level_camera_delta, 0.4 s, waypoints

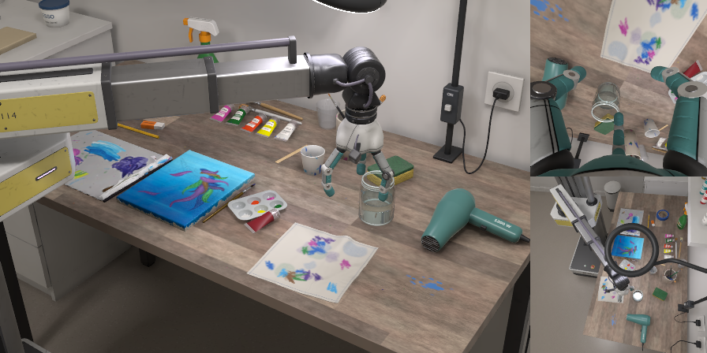R 158 840 1312, 0 100 0, -74 0 67, 101, tips 0 -59 146, 50 29 147, -50 29 147. Camera 982, -2 53 85, 100 3 0

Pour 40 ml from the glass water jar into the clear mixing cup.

R542500571500461500501t500499501i500500500m500500500
